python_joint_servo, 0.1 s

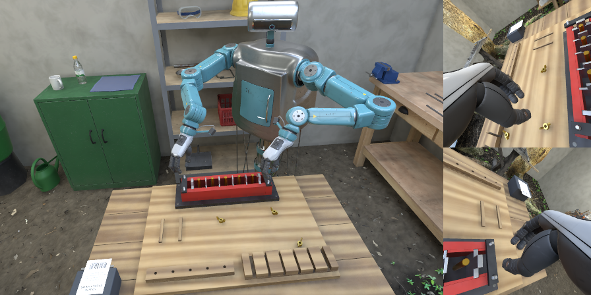R joints 86 -2 -91 56 51 -64 57, 611 45 1026, 1 -5 -100, 98 18 0, 30, tips 15 24 124, 21 69 125, 4 70 125. L joints 49 80 -51 131 52 -67 54, 421 332 1056, 0 0 -100, -100 0 0, 23, tips 15 -28 124, 22 -66 125, 5 -67 125. Torso joints 394. Base. Camera 1097 809 1716, -56 -61 -56, -72 69 -3
right.servo_j([1.494, -0.036, -1.594, 0.985, 0.894, -1.118, 0.993])
right.gripper.move(0.030)
right.move_thumb(0.015, 0.024, 0.124)
right.move_index(0.021, 0.069, 0.125)
right.move_middle(0.004, 0.070, 0.125)
left.servo_j([0.847, 1.397, -0.886, 2.278, 0.905, -1.162, 0.938])
left.gripper.move(0.023)
left.move_thumb(0.015, -0.028, 0.124)
left.move_index(0.022, -0.066, 0.125)
left.move_middle(0.005, -0.067, 0.125)
torso.move(0.394)
base.move(0.000, 0.000, 0.000)

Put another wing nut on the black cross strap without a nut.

left.servo_j([0.847, 1.396, -0.886, 2.279, 0.903, -1.162, 0.940])
left.gripper.move(0.024)
left.move_thumb(0.015, -0.028, 0.125)
base.move(0.000, 0.030, -0.075)
